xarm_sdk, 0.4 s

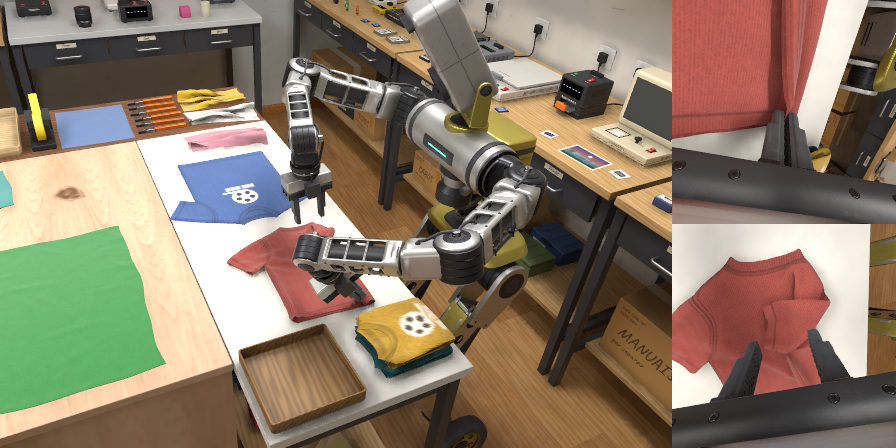R 402 -83 958, -10 0 -100, -99 2 10, 52. L 386 149 888, -61 -4 -79, -79 5 61, 3. Base. Camera 905 961 1767, -39 -71 -58, -89 45 5
right.set_servo_cartesian([401.8, -82.6, 958.0, 174.3, 0.1, -90.9])
right.set_gripper_position(399)
left.set_servo_cartesian([386.0, 149.5, 888.4, 142.3, -3.9, -90.9])
left.set_gripper_position(22)
base.move(0.0, 0.0, 0.0)

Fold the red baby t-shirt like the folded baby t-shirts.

right.set_servo_cartesian([425.9, -89.0, 934.3, 160.8, 0.2, -90.5])
right.set_gripper_position(291)
left.set_servo_cartesian([386.2, 149.6, 888.2, 142.3, -3.9, -90.9])
left.set_gripper_position(46)
